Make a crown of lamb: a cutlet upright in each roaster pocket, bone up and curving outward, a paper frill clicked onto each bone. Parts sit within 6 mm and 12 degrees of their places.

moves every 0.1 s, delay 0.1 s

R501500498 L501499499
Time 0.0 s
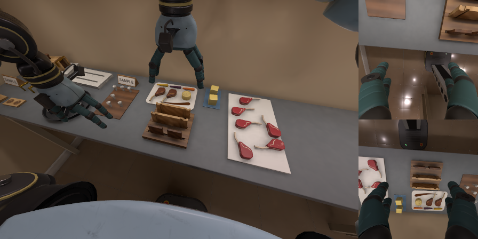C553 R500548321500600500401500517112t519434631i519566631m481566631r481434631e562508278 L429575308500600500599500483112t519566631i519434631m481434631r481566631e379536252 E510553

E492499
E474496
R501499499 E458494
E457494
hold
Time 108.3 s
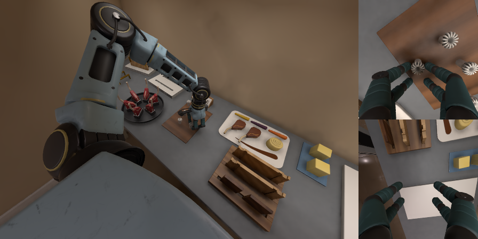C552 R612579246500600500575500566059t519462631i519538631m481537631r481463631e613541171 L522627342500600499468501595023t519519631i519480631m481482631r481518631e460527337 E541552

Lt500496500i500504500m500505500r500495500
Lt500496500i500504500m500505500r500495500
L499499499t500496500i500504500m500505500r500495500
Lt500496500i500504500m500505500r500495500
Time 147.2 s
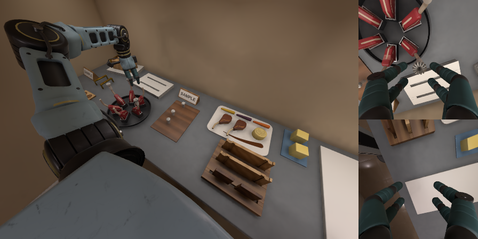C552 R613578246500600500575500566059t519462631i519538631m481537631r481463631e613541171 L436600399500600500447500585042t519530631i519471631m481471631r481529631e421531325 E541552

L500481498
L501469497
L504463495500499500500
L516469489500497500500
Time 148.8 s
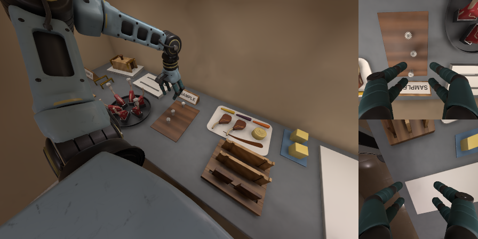C552 R612578246500600500575500566059t519462631i519538631m481537631r481463631e613541171 L493600367499600500418499558043t519530631i519471631m481471631r481529631e437511324 E541552

L504545496500499498500
L500525498
hold
hold
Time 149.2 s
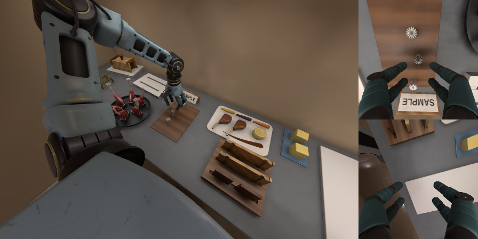C552 R612578245500600500575500566059t519462631i519538631m481537631r481463631e613541171 L495614366500600500417500557043t519530631i519471631m481471631r481529631e444516329 E541552

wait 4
L499500500
hold
hold
hold
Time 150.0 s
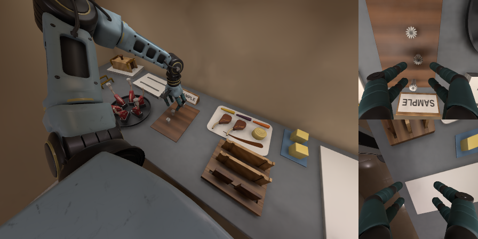C552 R612578246500600500575500566059t519462631i519538631m481537631r481463631e613541171 L495615366500600500417500557043t519530631i519471631m481471631r481529631e444516329 E541552

L499507499t500495500i500505500m500505500r500494500
L499514498
L499523498t500495500i500505500r500494500
L499527499t500495500i500505500m500505500r500494500
L499525499t500495500i500505500m500505500r500494500
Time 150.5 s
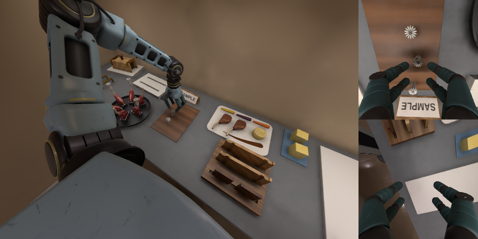C552 R612578246500600500575500566059t519462631i519538631m481537631r481463631e613541171 L495619366500600500417500556034t519525631i519475631m481475631r481524631e445518330 E541552

L499519499t500495500i500505500r500494500
L499511499t500495500i500505500m500505500r500494500
Lt500495500i500505500m500504500r500494500
Lt500495500i500505500m500504500r500494500
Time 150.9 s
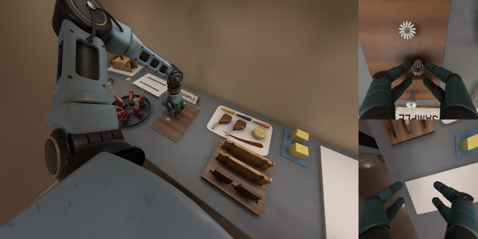C552 R612578246500600500575500566059t519462631i519538631m481537631r481463631e613541171 L495626366500600500418500557022t519519631i519481631m481480631r481517631e447520333 E541552

Lt500495500i500505500m500504500r500494500
Lt500495500i500505500m500504500r500494500
Lt500497500i500502500m500504500r500494500
Lt500500499i500499500m500504500r500494500
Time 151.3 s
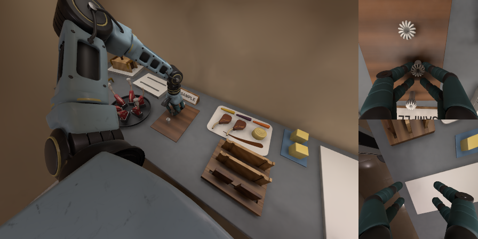C552 R612578246500600500575500566059t519462631i519538631m481537631r481463631e613541171 L495627366500600500418500557012t519513631i519485631m481485631r481511631e448521333 E541552

Lt500501499m500504500
Lm500504500
Lm500504500
L500495499m500504500
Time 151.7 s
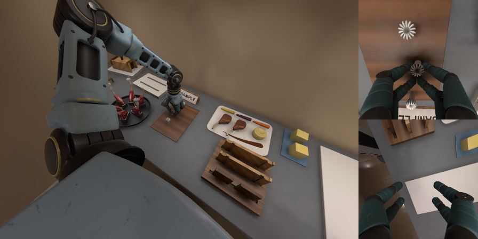C552 R612578246500600500575500566059t519462631i519538631m481537631r481463631e613541171 L495627366500600500418500557014t519514631i519484631m481489631r481505631e448521333 E541552

L500487499m500505500
L499471499t500499500i500503499m500502499r500496498
L498451499t500496499i500509497m500507497r500491496
L490434499500498501500t500494498i500512496m500509495r500488494e473479478
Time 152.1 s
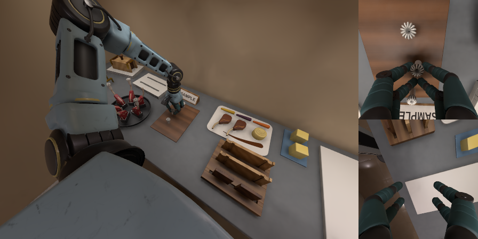C552 R612578245500600500575500566059t519462631i519538631m481537631r481463631e613541171 L495623366500600500417500557014t519514631i519484631m481492631r481505632e446519331 E541552

L478422499500497501500t500494498i500510497
L459421498500494501500
L440429497500492500500t500494498i500508497
L425446496499490500500
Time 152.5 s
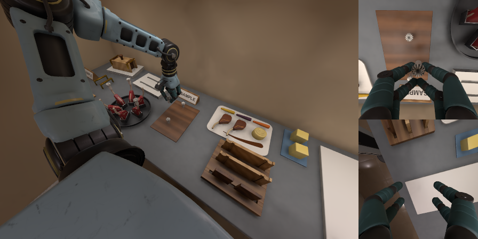C552 R612578245500600500575500566059t519462631i519538631m481537631r481463631e613541171 L489599366500600501416500554010t519513631i519487631m481492631r481504631e434512322 E541552

L416467496499489501500
L413483496499488501500
L412493497499487502500
L412497497499487502500
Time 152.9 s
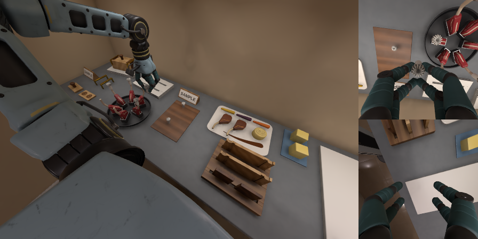C552 R613578246500600500575500566059t519462631i519538631m481537631r481463631e613541171 L464585365501600501410501543010t519513631i519487631m481492631r481504631e417511306 E541552

L411498496500487502500
L411498496500488502500e480507469
L411498496500488501500e482509474
L417499496499489501500e486510482
